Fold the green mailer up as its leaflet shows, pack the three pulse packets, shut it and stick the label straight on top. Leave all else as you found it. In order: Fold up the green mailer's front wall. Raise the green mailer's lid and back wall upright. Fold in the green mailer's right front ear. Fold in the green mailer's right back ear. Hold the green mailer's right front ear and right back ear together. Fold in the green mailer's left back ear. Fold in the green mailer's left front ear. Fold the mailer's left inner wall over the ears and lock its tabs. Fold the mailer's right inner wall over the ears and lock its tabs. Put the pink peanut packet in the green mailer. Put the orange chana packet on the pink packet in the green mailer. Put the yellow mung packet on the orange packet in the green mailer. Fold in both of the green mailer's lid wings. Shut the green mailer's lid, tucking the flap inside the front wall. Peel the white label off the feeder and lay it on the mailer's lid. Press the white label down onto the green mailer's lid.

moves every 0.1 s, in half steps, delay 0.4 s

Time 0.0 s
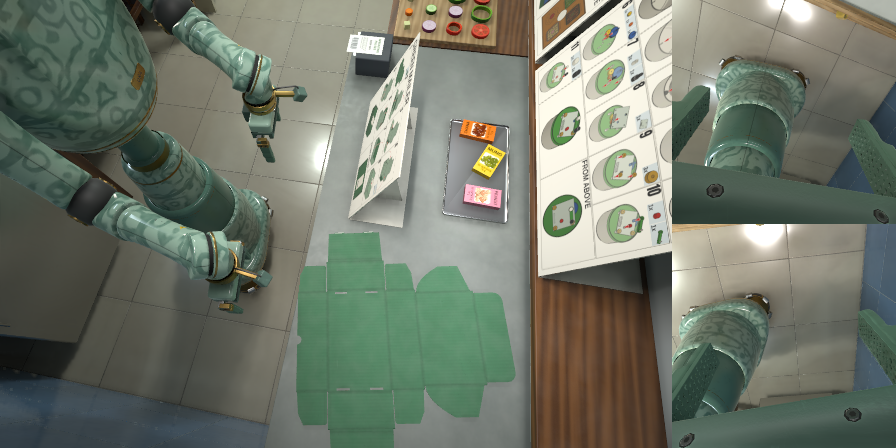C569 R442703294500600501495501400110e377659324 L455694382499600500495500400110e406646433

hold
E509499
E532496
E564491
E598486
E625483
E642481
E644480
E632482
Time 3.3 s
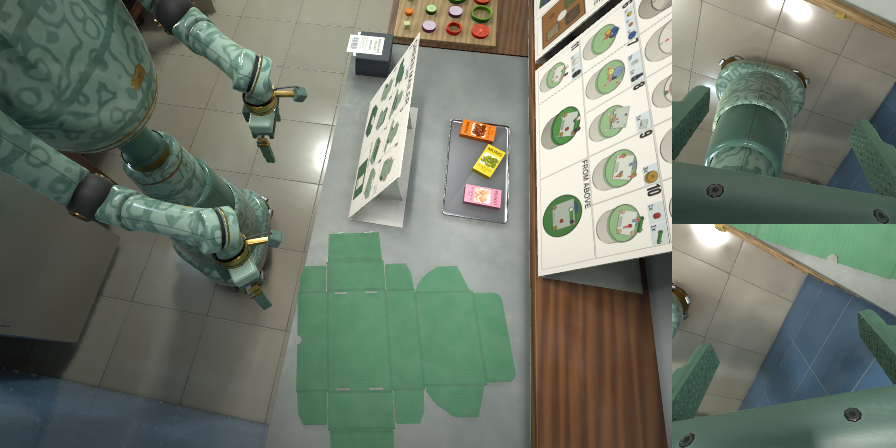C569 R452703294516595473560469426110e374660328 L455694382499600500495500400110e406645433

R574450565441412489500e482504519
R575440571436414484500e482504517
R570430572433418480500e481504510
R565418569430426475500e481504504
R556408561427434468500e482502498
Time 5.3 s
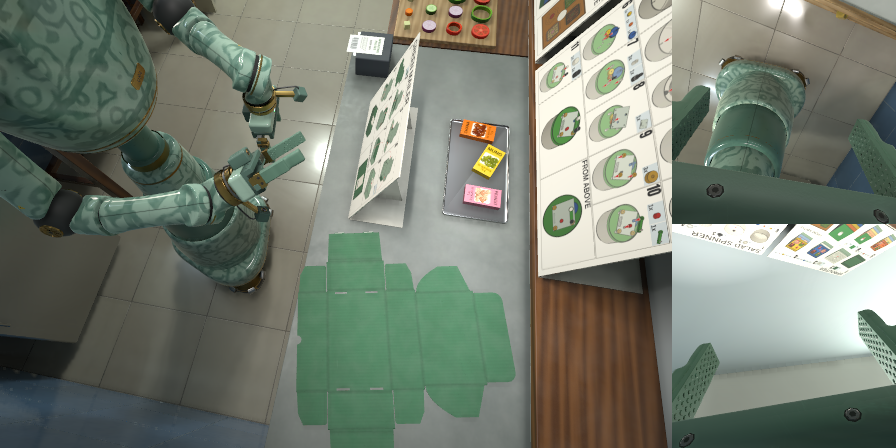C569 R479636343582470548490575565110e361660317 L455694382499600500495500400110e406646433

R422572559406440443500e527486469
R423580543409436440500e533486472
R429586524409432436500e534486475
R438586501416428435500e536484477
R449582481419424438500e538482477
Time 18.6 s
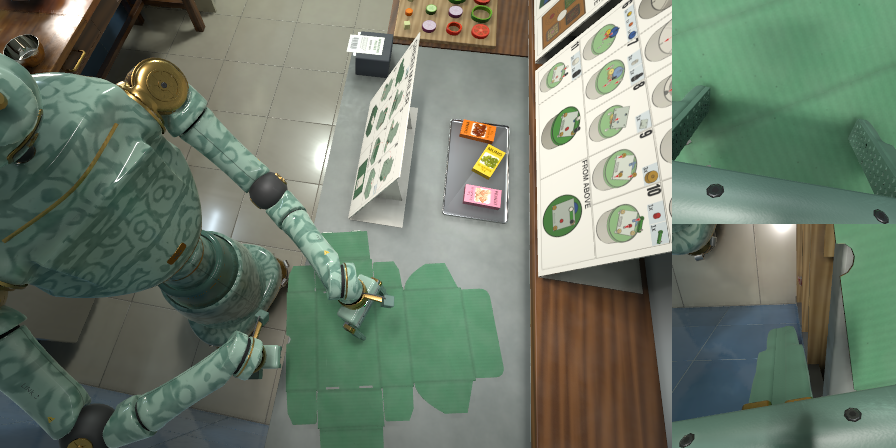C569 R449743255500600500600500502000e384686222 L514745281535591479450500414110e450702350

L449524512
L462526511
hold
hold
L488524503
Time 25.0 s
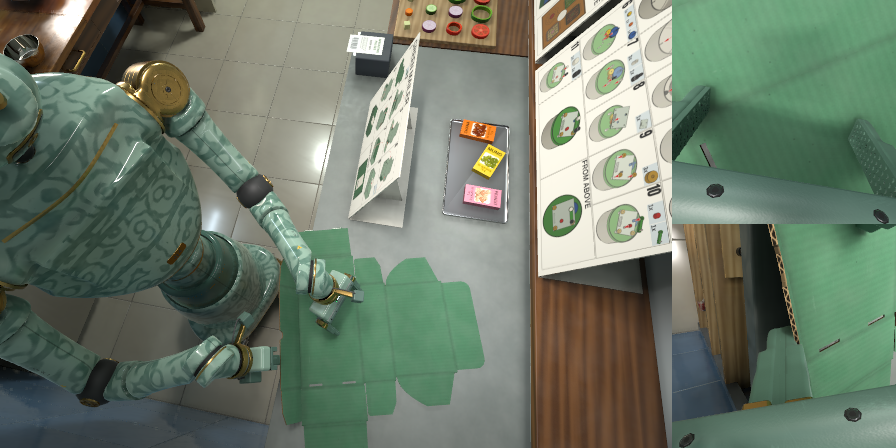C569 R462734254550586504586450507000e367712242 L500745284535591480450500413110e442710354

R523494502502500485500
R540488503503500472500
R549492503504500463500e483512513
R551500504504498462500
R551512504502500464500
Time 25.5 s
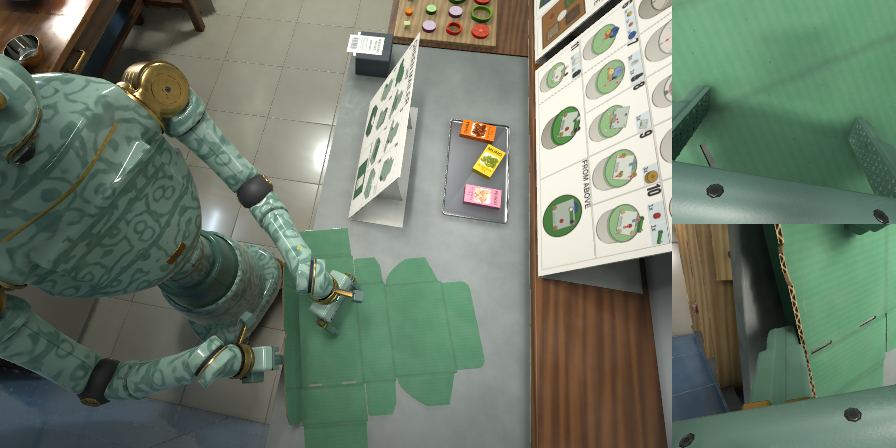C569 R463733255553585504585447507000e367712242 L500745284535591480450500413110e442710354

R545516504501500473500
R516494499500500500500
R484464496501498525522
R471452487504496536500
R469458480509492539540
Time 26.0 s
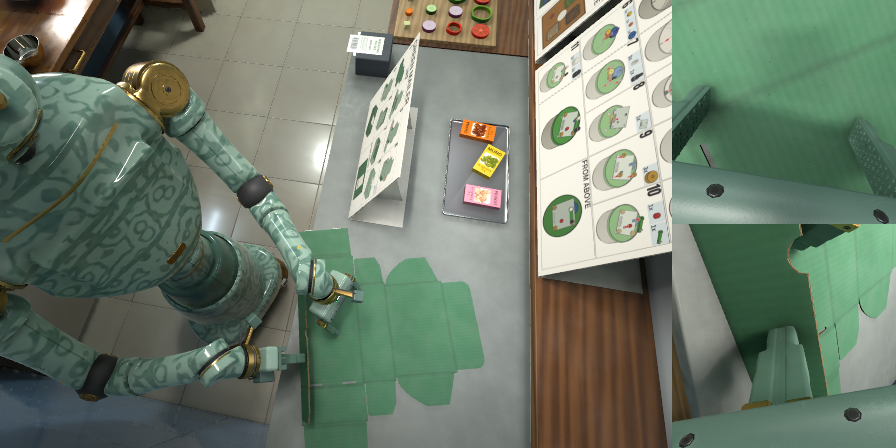C569 R476734255576565506565424505000e364714245 L500745284535591480450500413110e442710354

R472464475511490540520
R473468472513490538529
R475482472517488537500
R477500471520488534526e532464474
R482512472524488533500e530468481
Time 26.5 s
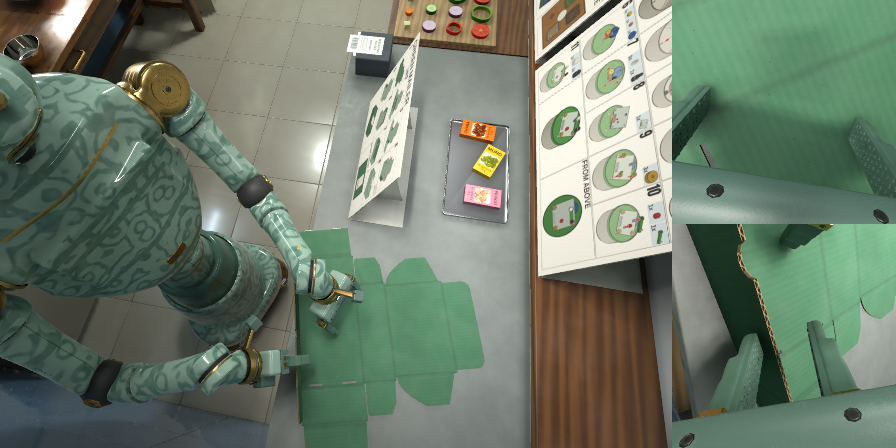C569 R471725253559580512580440506042e373707238 L500745284535591480450500413110e441710354

R488524479523490531497
R501548496515494525500
R513570515505498519478
R517574524500498521500
R519560524496500524460
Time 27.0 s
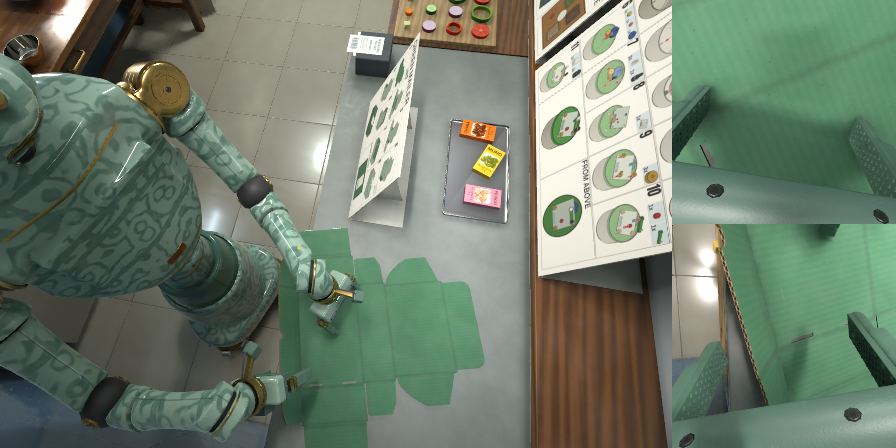C569 R466724246530590531594466507094e382698232 L500745284535591480450500413110e441710354

R516534514496500530500
R500502500500500500507 L500500500500500500500
hold
hold
hold
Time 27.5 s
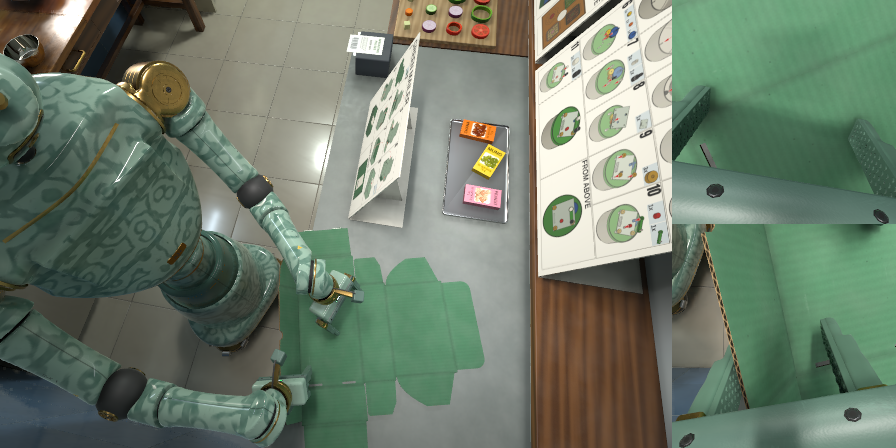C569 R469737249513592536598483508030e390696237 L500745284535591480450500413110e441710354

R500500500
R500500500499500498500
R496504501501500487500
R493510504501500473500
R491514505502502464500
R493512504502502462500
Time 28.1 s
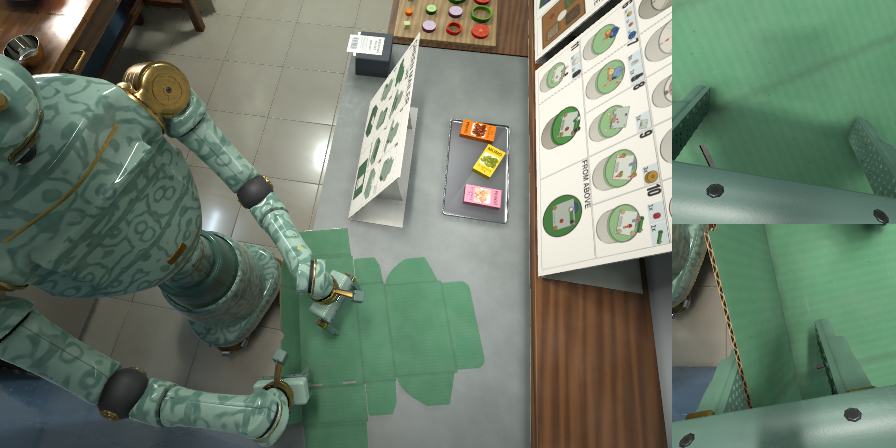C569 R469738249513592536598483508048e390696238 L500745284535591480450500413110e441710354

R494506502501500473500
hold
hold
R501500502500500500476
hold
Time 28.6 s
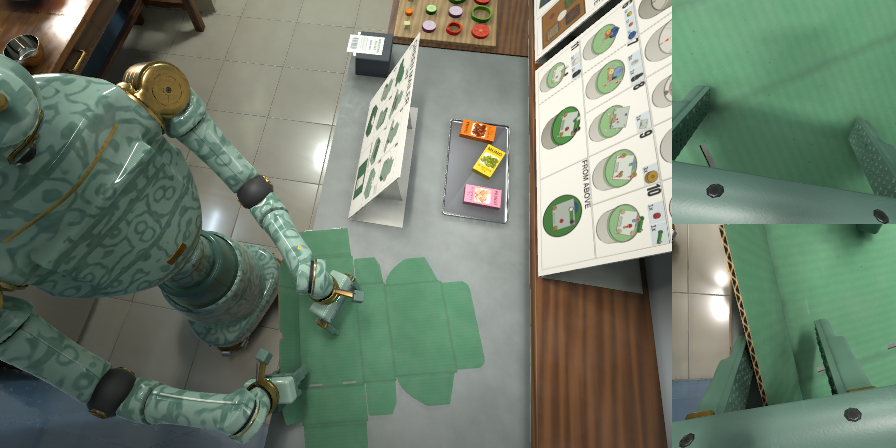C569 R468740250537585537591458507048e376706238 L500745284535591480450500413110e441710354

hold
R500500500
R500500500500500500488
hold
R500500500500500500488
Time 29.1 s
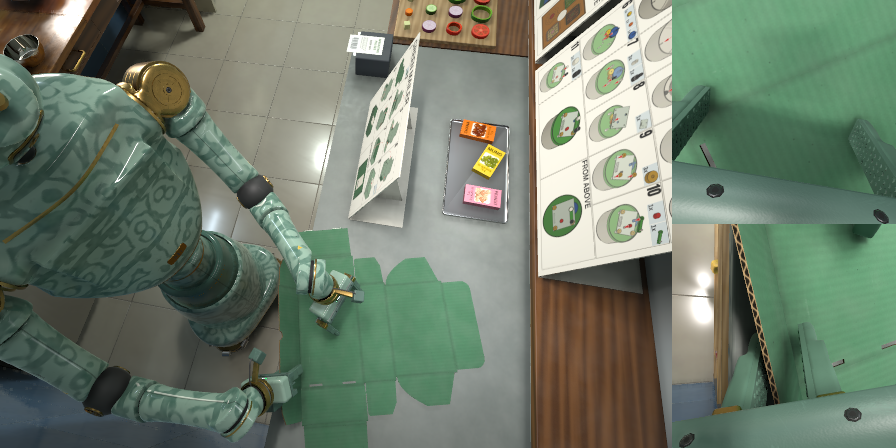C569 R467740250539584537589456507024e375706238 L500745284535591480450500413110e441710354

hold
hold
hold
R502500501499500513500
R504500501499500525500
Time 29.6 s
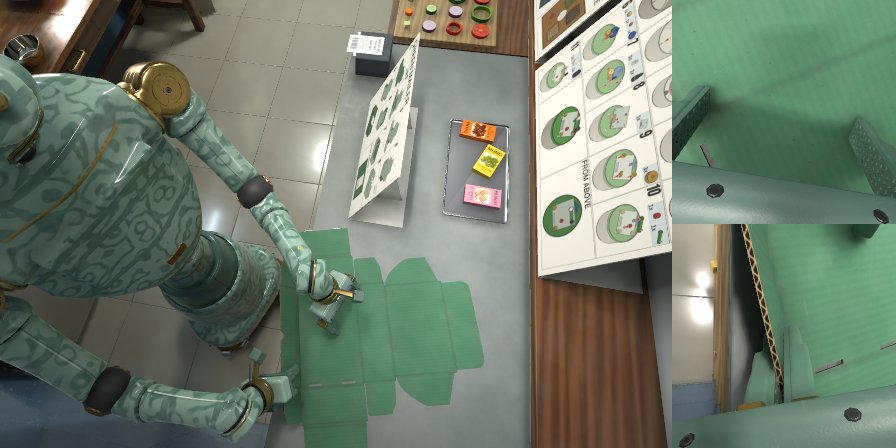C569 R468740250539584537589456507002e375706238 L500745284535591480450500413110e441710354

R506500500499500532500
R506500500499500532500
R507500502499500532500
R507500502498502530500
R507502502498502530500
R506502500497500528500
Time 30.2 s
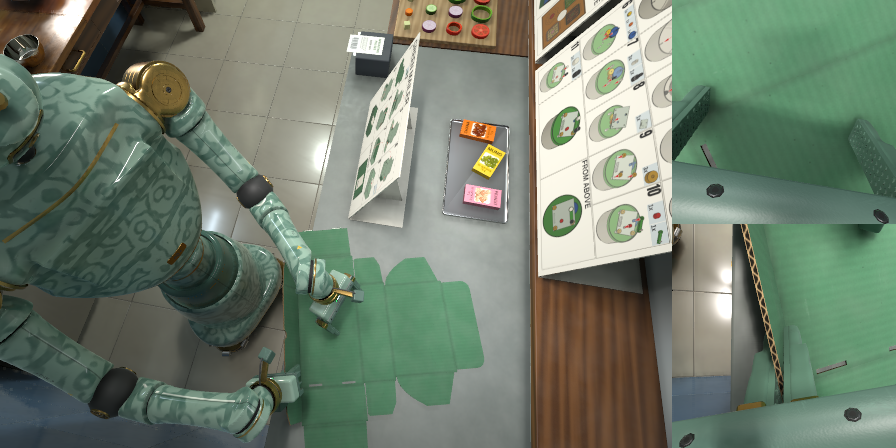C569 R469740250523590536596472508002e386699238 L500745284535591480450500413110e441710354

R504502501499500517500
hold
hold
hold
L499500498e521492515
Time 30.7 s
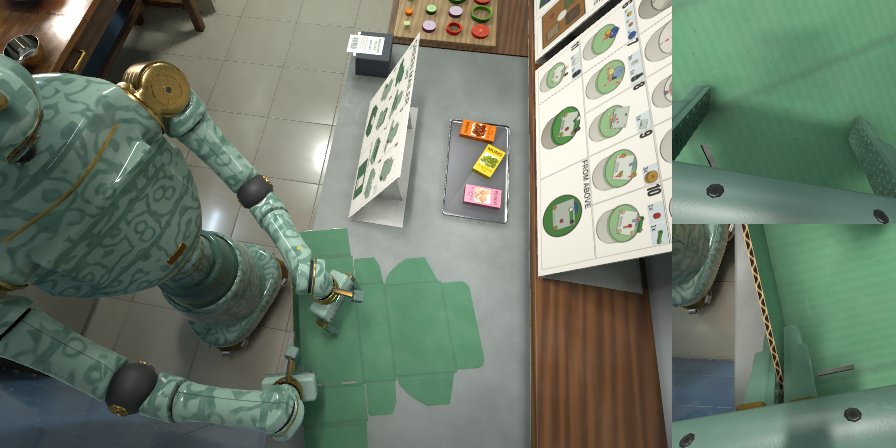C569 R470740250498594534600499508002e399688241 L500745284535591480450500413110e441710354

Le544484529
Le553478535
Le553474533
Le554468528
Le546468522
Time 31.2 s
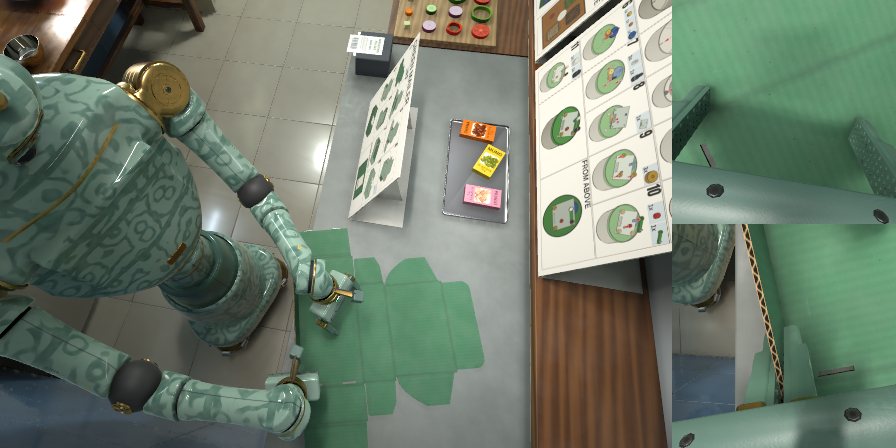C569 R470740250498594534600499508002e400688241 L500745284535591480450500413110e446708357

hold
hold
hold
R496500499500500500500 L498464507496498501500
R491496498501498502500 L498430515493496504500
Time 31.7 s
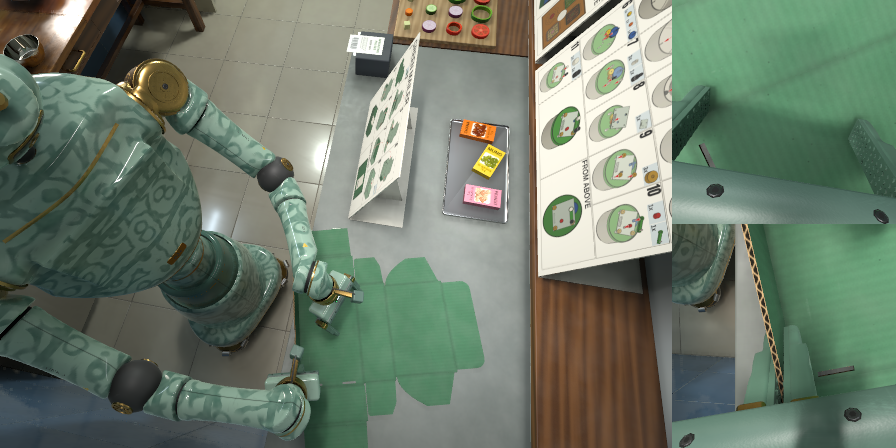C569 R470740250498594534600499508002e400688241 L500745284535591480450500413110e457702363

R482492497503494503500 L497422528484492509500e515496537
R477488494503492503500 L494436537474486511500
R473488493505490503500 L494444545471484514500
R471486494505490505500 L496446545469484515496
R471486494505490505500 L497446547469484515500
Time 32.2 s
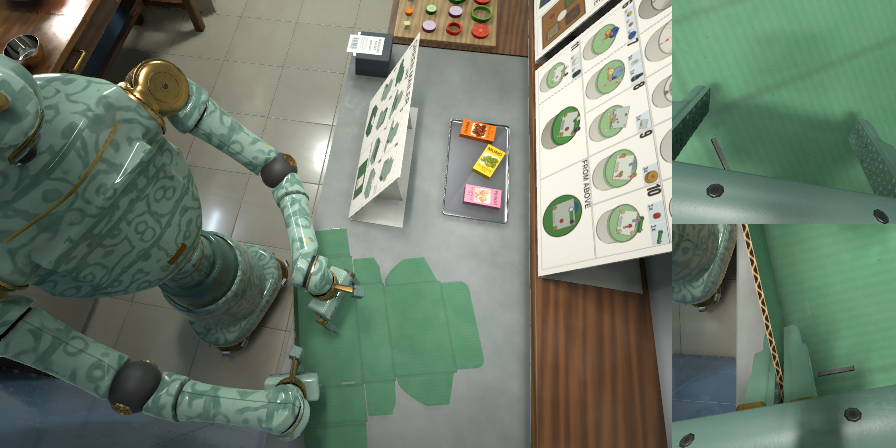C569 R469739250497594534600500509002e399689240 L500735286534591477452495412110e459701367

R471486492505490505500 L495446547469484515500
R471486494505488505500 L495446547469484515500
R471486492505490505500 L497446547469484515500
R473484493505490505500 L497452547469482515500
R475482493506492507500 L496458545469482515497
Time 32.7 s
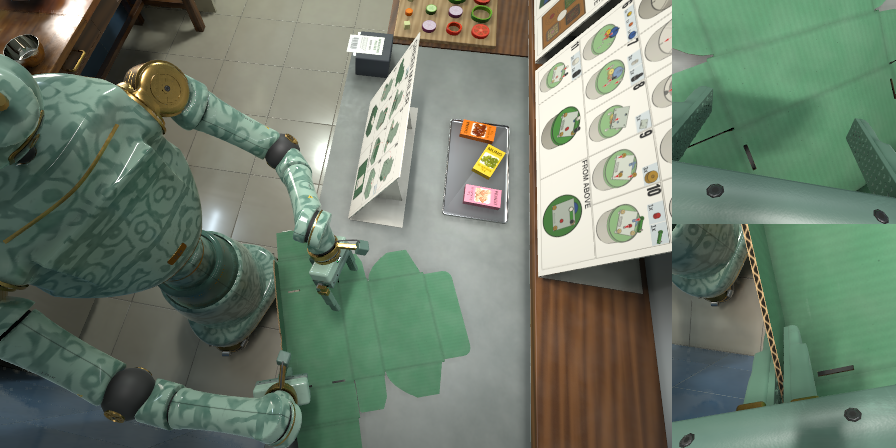C569 R462736247491593537598502518002e395690236 L498721297527586457467466412106e458703384

R480476495510494507500 L495470547469484515500
R484472494513496509500e502472477 L497482547468484513500
R486468496513498511500e503468474 L497490547468484513500e443520549
R486466496513498511500e506466476 L497492547469484515500e440520544
R487466497515498508500e505468480 L497492547469484515500e438518538
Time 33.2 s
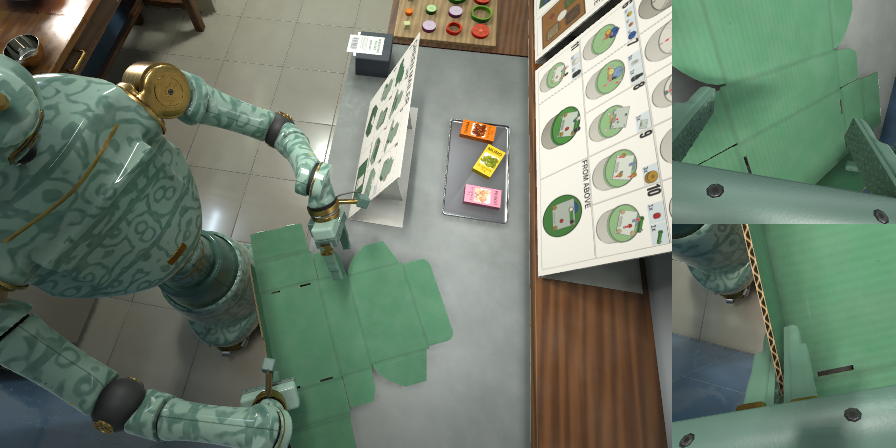C569 R455732245484590540596505528002e392689232 L497708309525574438487439422103e453704400

R489464497515498508500e505466480 L499492548470484513497e435516533
R487466498515498510500e507464481 L497494549470484513500
R486468496515498510500e507462481 L497494549469484515500
R486468496513498509500 L499494548469484515500
R488468495513498509500 L499494546472484512500
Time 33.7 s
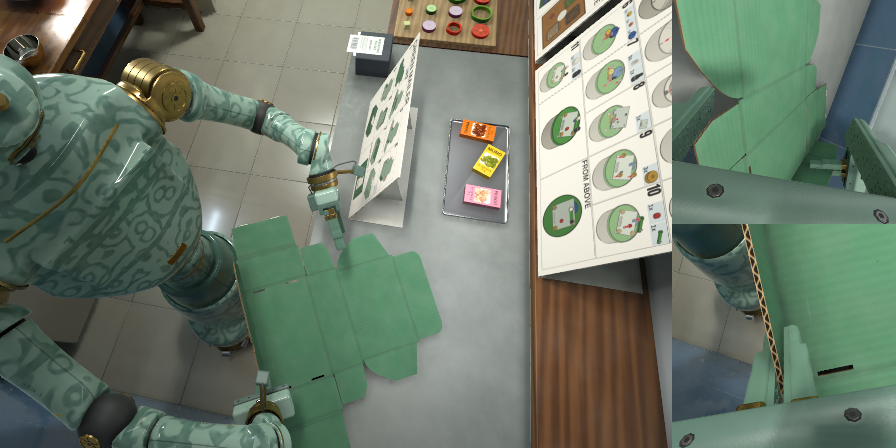C569 R452724244476583550595509531002e393680225 L497706322526557422507419442103e437708412

R493478498 L500496529483490507500
hold
R498500501 L500500500
R498500501502500501500
R498500501
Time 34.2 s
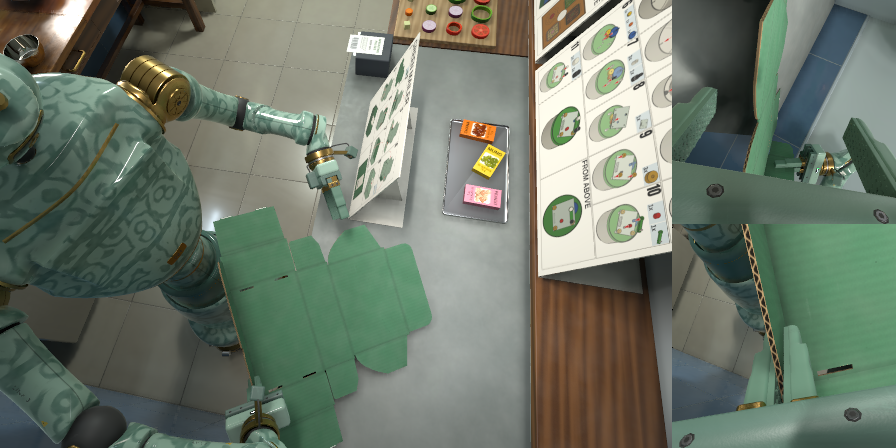C569 R449715243468574559593512534002e394673222 L496704334533539414523408468100e421711417

hold
L502502493
L513520465
L525538433500500500497e522526438
L530546417e523530421
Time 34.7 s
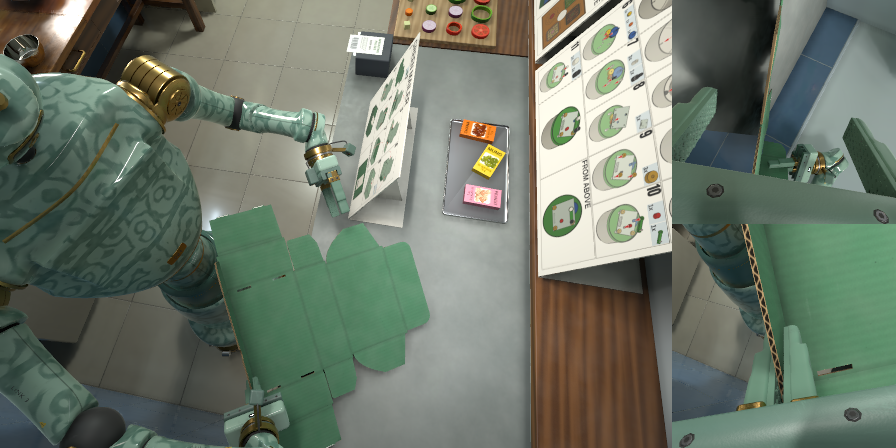C569 R449715243468574560593512535002e394673222 L496704335533538413524408469100e421711417

L530544417500498500485e521524421
L525538428e520516432
R498498501501500502500 L519526443e516510446
L511514466500500500500e509506466
hold
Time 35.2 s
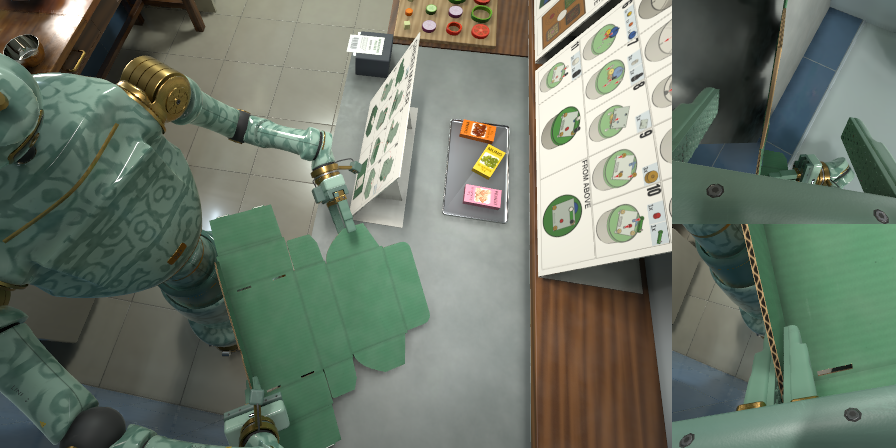C569 R449715243468574560593512535002e394673222 L502712321532538413524408469084e426717402

hold
L499498502500500500460
L500500500500500500460
L500500500500500500460
L500498500500500500460
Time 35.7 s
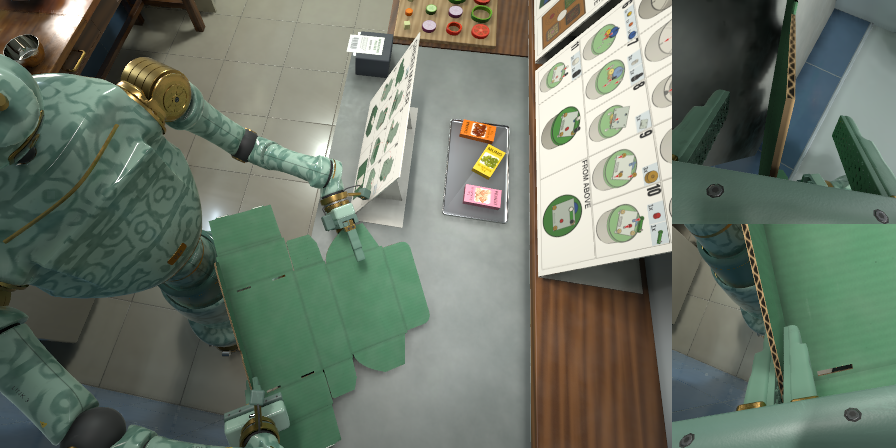C569 R449715243468574559593513535002e394672222 L505717311533538413524408469082e428718394

L498498501500500500476
hold
hold
hold
hold
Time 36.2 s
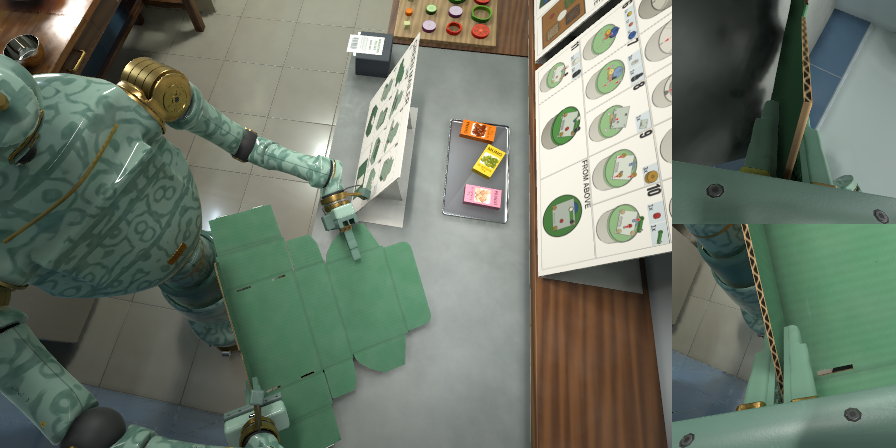C569 R448715243468573560593513535002e394672222 L505717311533538413524408469003e428718394

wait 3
R501506502497502497500 L507474490502506485500
R503512503496504495500 L517454481504514472500
R502516501498506492500 L518450474505516467500
R504516501498508492500 L513458473505518465500
R502514501496508493500 L507462473505518465500
R502512501496508495500 L503464472503518466500
R505512503496508495500 L499466473503518466500e520494484
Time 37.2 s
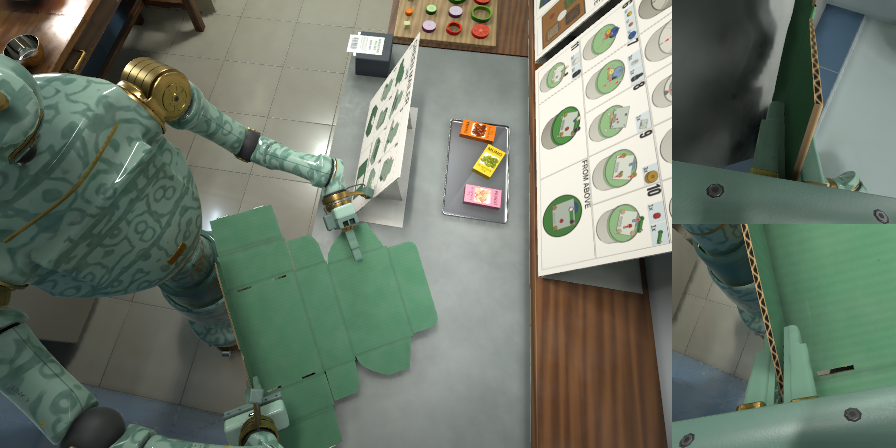C569 R449717243470575559594511533002e393675222 L508711308533536413511407465003e434716393

R507512502498508492500 L494466473505518465500e518494484
R505514503498508492500 L488470472505518467500e515494487
R505512503498508492500e481514497 L482472474505518467500
R507512504498510492500e484512496 L478474475505518465500
R510510506498510492500 L476476474505520465500
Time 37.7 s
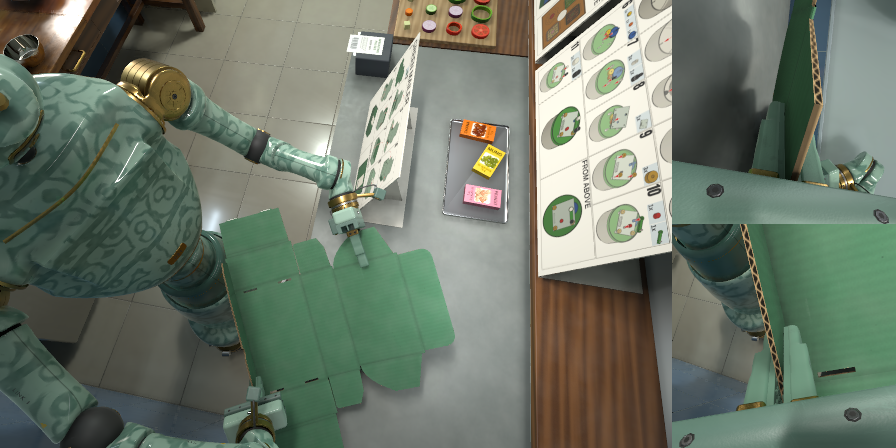C569 R449721243478579558596506529002e389680222 L510701302531529410476410463003e440714390

R510510507496510493500 L473486477503520466500
R513510509494512493500 L469496480500520469500
R515510508492512494500 L466502483498518470500
R515510508491510496500 L465504485499518467500
R513512509491510496500 L463506488499516467500
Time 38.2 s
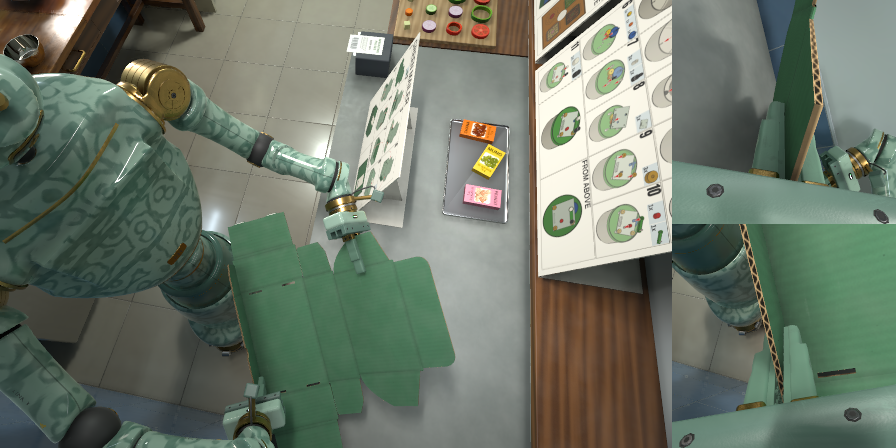C569 R450725243484582556597501525002e386683221 L508694296529523407444425464003e441714388

R513514509491510496500 L462510490498516470500e475512499
R512512507491510496500 L460514492496514470500
R512514507489510497500 L457520494495514468500
R511514509489510497500 L451524497495512468500
R511516509488510495500 L446532501495512468500
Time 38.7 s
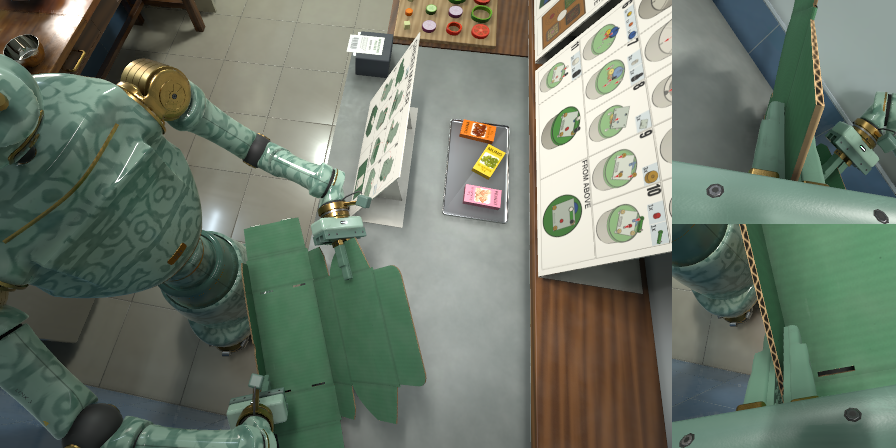C569 R452730244490586549598501520002e386686223 L500694293522513403419447474003e436716388

R511516509488510495500 L442540502493510469500
R513516509486510496500 L441548504492510471500e435514498
R516514518489508497500 L452544514493508477500
R517510531491506496500 L468536528495504483500
R520506550495504497500 L491518548496500493500
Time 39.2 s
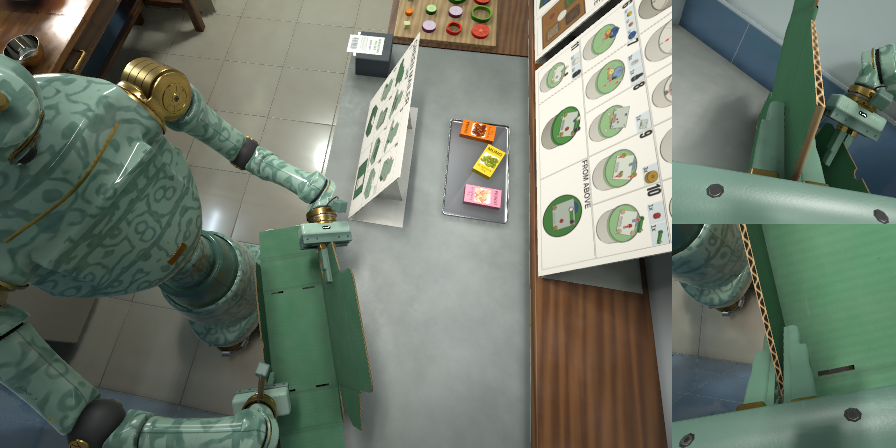C569 R454734246493591541599501515002e385688225 L489700293515502401404477484003e424720389

R522500564497500497500 L510502566498498501500
R525498572499498498500 L519492574501496504500
R525498572499498498500 L521492575499494504500
R524498570499496498500 L521494575499494504500
R524498570499496498500 L522496577499494504500e492490540
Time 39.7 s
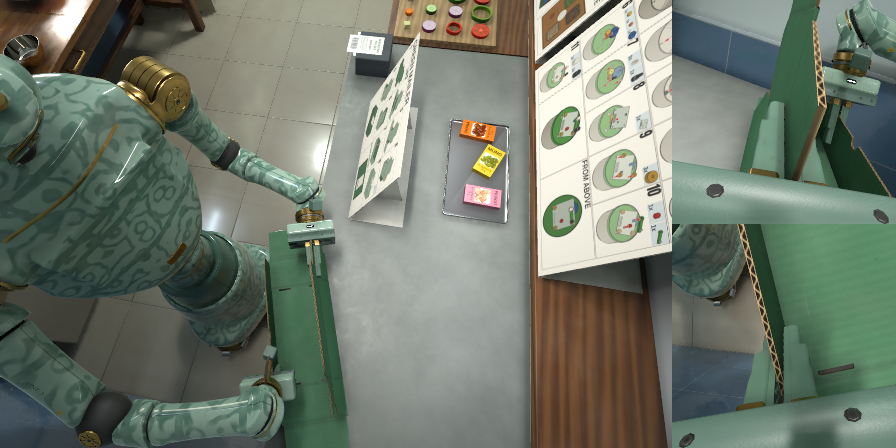C569 R458738253494594534599501515003e389690230 L483708301514495401401496486003e414721394

R525498572499496498500 L520496579501494502500e489490536
R525498572499496498500 L520498579501492502500e489488536
R524500570499496498500 L518500578499492502500
R522502569499496498500 L518502578499492502500
R521504567500494500500 L517506576501494502500
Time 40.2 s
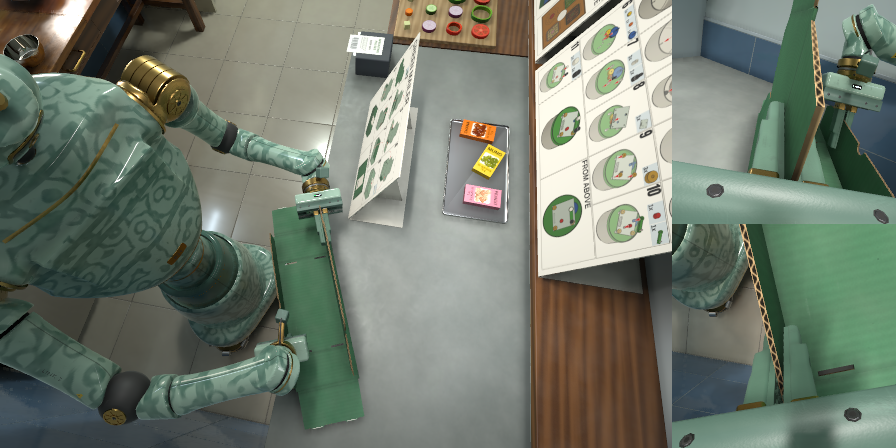C569 R464738271492594534598500521002e397690240 L489706322520495402402496480003e412718405

R519506559500496500500 L515508568501494502500
R512506536 L510514543
R503508512499500498500 L504518515
L501518502
hold
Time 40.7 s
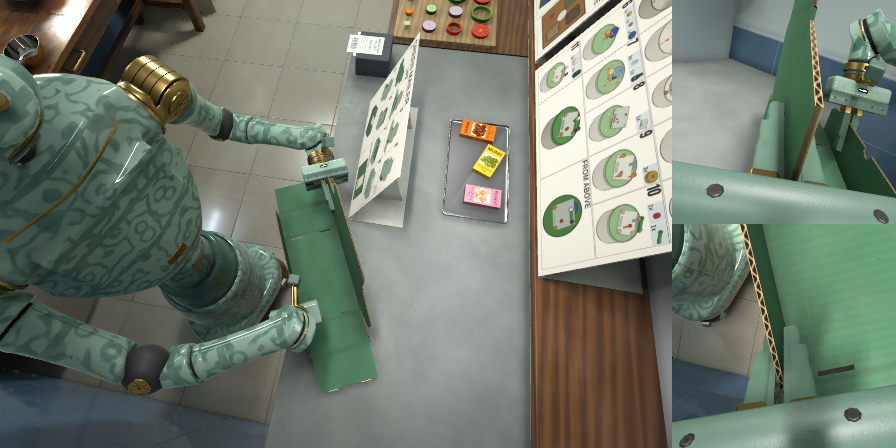C569 R469739290490594533596500527002e405688253 L494707342527495404404496474003e409715413

hold
hold
R500502500 L498518501 B500500501
R499502498501502502500 L499518498 B500500503
R499502496 L499518496 B501499504
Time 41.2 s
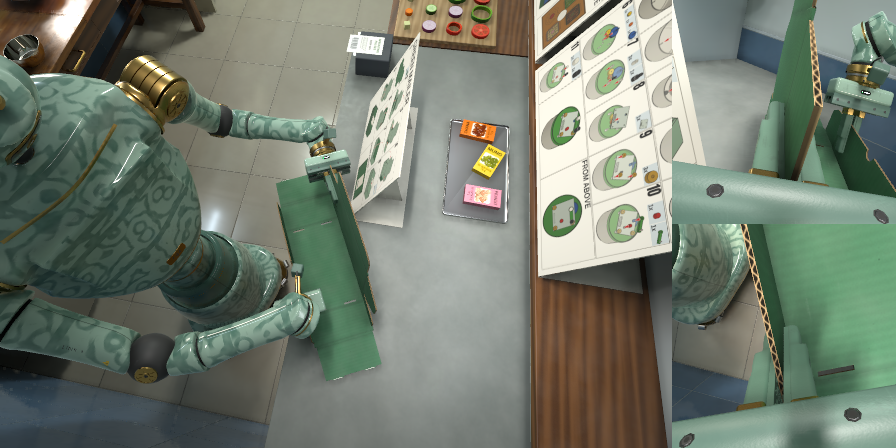C569 R470740292491594533596499528002e406688254 L495707345528494404404496472003e410715413

R497502497501504502500 L499518496501502502500 B501499505
R496502495 L500518494502504501500 B501499506
R496502493500504500500 L500518492 B501499508
R494502491500506500500 L499518490501504502500 B502498509
R494502491 L499518488502504501500 B502498510
R493504489500506502500 L499518486502506501500 B502498511
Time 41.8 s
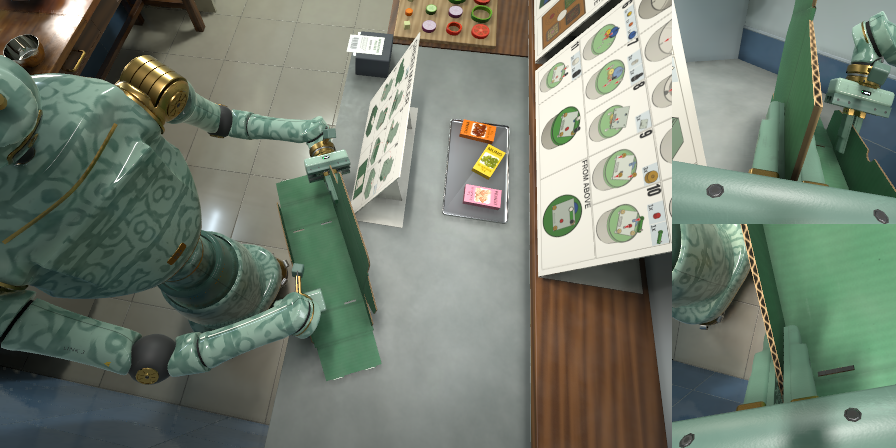C569 R470740292491594533596500528002e406688253 L495707345528494404404496472003e409715413

R493502487500506502500 L498518484500506502500 B502498513
R492502485500506502500 L500518482501506504500 B503498514
R491502486500508502500 L500518482501506504500 B503498515
R491502486500508500500 L500518480502506502500 B503497516
R491502484500508500500 L500518478502508502500 B503497517
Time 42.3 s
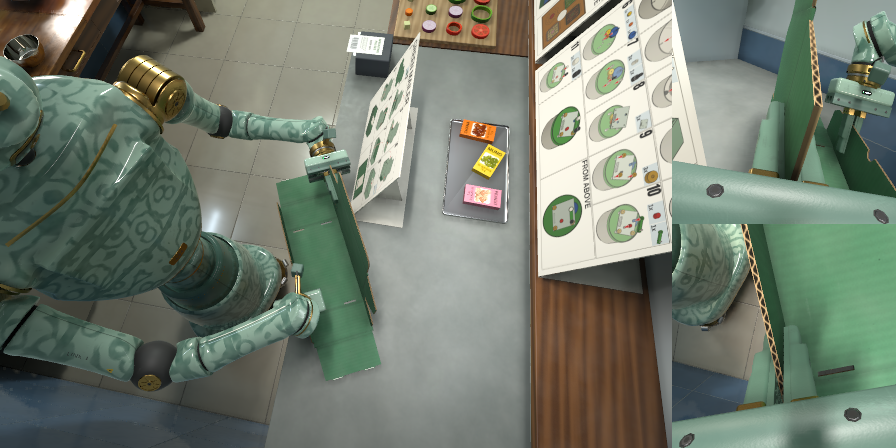C569 R470740292491594533596499528002e407690249 L495707345528494404404496472003e409715413

R488502482500508500500 L499518476502508502500 B503497518
R489502482500508502500 L500516476500508502500 B503497519
R487502482500510502500 L498516474502508502500 B504496520
R487502480500510500500e479514481 L498516472502508502500 B504496520
R487502479500510500500 L500516472502510502500 B504497521
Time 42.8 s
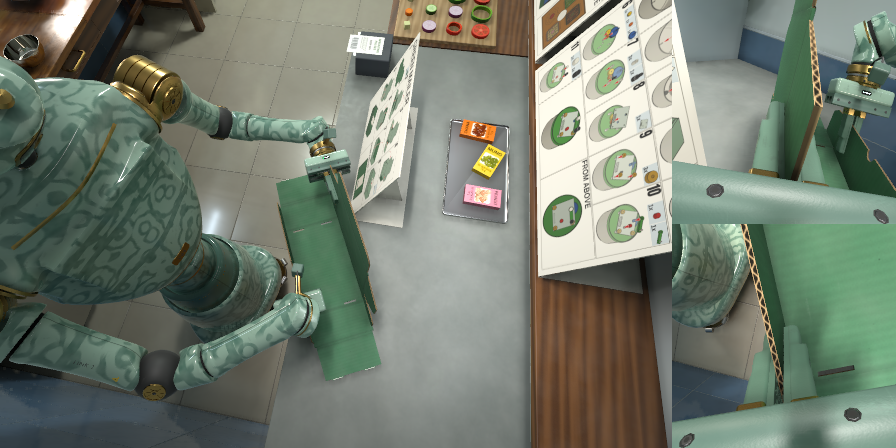C569 R470740292491594533596500528002e409692245 L495707345528494404404496472003e409716412

R485502478500510500500 L498516470502510502500 B504497522
R486502477500510502500 L499516468502510502500 B504496523
R486502477500510500500 L499516468502510502500 B504496523
R484502477500510500500 L500516468502510502500 B504496523
R485502477500510500500 L498516468502510502500 B504496524
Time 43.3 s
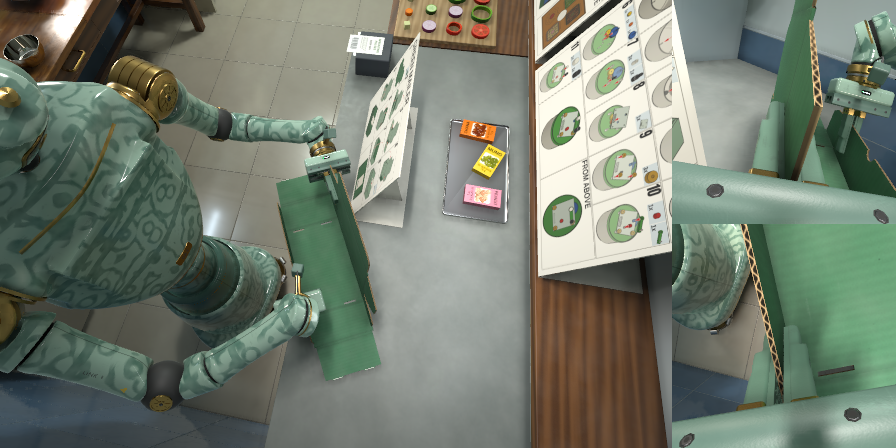C569 R470739292491594533596500528002e412695239 L495707345528494404404496473003e409716410

R483502475500510502500 L499516466502510502500 B504496525
R484502474500512502500 L498516466502510502500 B505496525
R482502476500512500500 L498516466502510504500 B505496525
R485502476500512500500 L499516466502510504500 B504496525
R483502475500512500500 L500516464502510502500 B504496526
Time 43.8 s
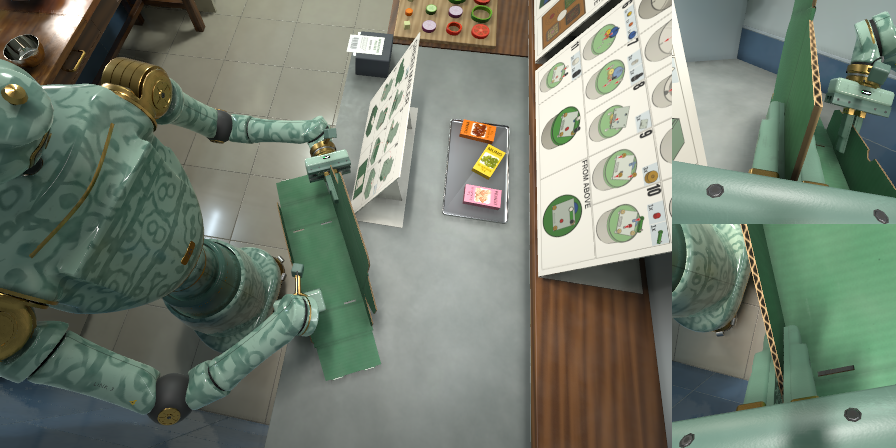C569 R470740292491594533596499528002e416696234 L495707345528494404404496472003e409716409

R483502475500512502500 L498516464502512502500 B505495526
R484502475500510502500 L499516466502512502500 B505495525
R484502474500510500500 L499516466502510502500 B505496525
R483502474500512500500 L498516464502510502500 B504496525
R483502475500512500500 L499516464502510502500 B504496526
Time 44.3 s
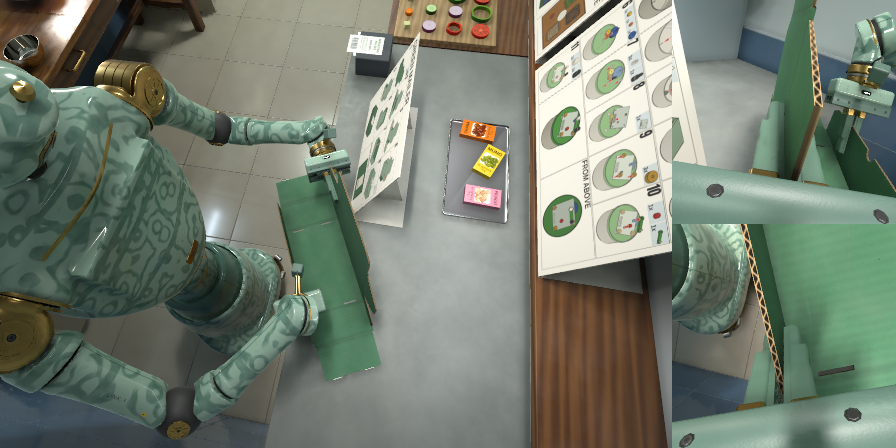C569 R470740292491594533596499528002e420697228 L495707345528494404404496472003e409716407

R484502475500512500500 L497516465502510502500 B505496525
R484502477500510502500e476506477 L500516467502510502500 B505496524
R486502477500510502500 L500516467502510502500 B504496524
R485502476500510500500 L499516467502510500500 B504496524
R485502478500510500500 L497516469502510500500 B504496523
